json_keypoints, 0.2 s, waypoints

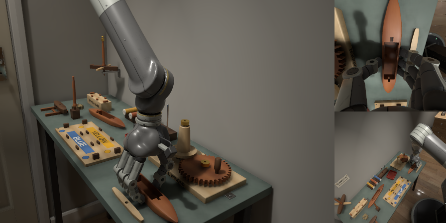R 340 -428 26, -3 2 -100, -88 47 4, 40, tips 0 -33 175, 30 31 177, 0 30 177, -30 30 177. Camera -192 -753 454, 84 43 -34, 46 -89 3
{"arm": {"points": [344.0, -430.0, 146.0, 366.4, -441.9, 24.9, 313.4, -413.5, 27.2], "thumb": [0.0, -33.0, 175.5], "index": [30.3, 30.5, 177.5], "middle": [0.0, 30.4, 177.5], "ring": [-30.3, 30.4, 177.4]}}

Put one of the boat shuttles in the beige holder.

{"arm": {"points": [344.1, -430.1, 149.4, 359.6, -438.3, 28.6, 320.4, -417.3, 30.3], "thumb": [0.0, -22.9, 172.7], "index": [30.3, 24.7, 176.7], "middle": [0.0, 24.6, 176.7], "ring": [-30.3, 24.5, 176.7]}}
